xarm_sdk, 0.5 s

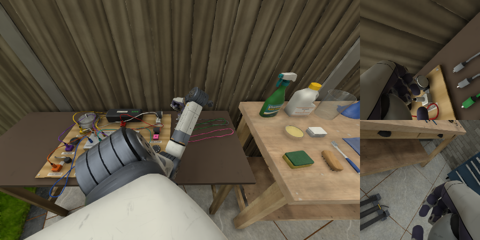R 393 -471 1092, 0 0 -100, 100 0 0, 6, tips 18 32 106, 18 62 108, 7 44 74, -10 40 66, -22 39 59. L 394 592 923, -41 16 -90, -29 -96 -4, 10, tips 18 -29 106, 18 -65 108, 6 -44 74, -10 -40 66, -21 -39 60. Base. Head 58 43. Camera 94 70 1448, 38 62 -69, 85 -52 0
right.set_servo_cartesian([392.7, -471.2, 1092.4, -179.8, 0.2, 89.9])
right.set_gripper_position(57)
right.move_thumb(18.1, 31.5, 106.2)
right.move_index(18.2, 62.4, 107.9)
right.move_middle(6.6, 43.5, 73.9)
right.move_ring(-9.8, 40.3, 66.0)
right.move_little(-21.5, 39.5, 59.4)
left.set_servo_cartesian([394.0, 591.8, 923.2, -177.5, 25.9, -16.0])
left.set_gripper_position(89)
left.move_thumb(17.7, -29.4, 106.4)
left.move_index(18.0, -64.9, 107.8)
left.move_middle(6.2, -44.0, 74.4)
left.move_ring(-9.7, -40.1, 65.9)
left.move_little(-21.1, -39.1, 59.5)
base.move(0.0, 0.0, 0.0)
head.move(58.4, 43.5)

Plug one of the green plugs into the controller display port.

right.set_servo_cartesian([392.3, -470.8, 1092.1, -179.7, 0.2, 89.9])
right.set_gripper_position(59)
right.move_thumb(18.0, 31.3, 106.3)
right.move_index(18.2, 62.0, 107.4)
right.move_middle(6.6, 43.9, 73.6)
right.move_ring(-9.8, 40.2, 65.6)
right.move_little(-21.5, 39.5, 59.2)
left.set_servo_cartesian([392.6, 593.6, 858.6, -179.7, 30.3, -20.8])
left.move_thumb(17.7, -29.2, 106.4)
left.move_middle(6.2, -44.0, 74.5)
left.move_ring(-9.7, -40.1, 66.0)
left.move_little(-21.7, -38.8, 58.8)
base.move(0.0, -0.1, 0.0)
head.move(58.3, 43.5)
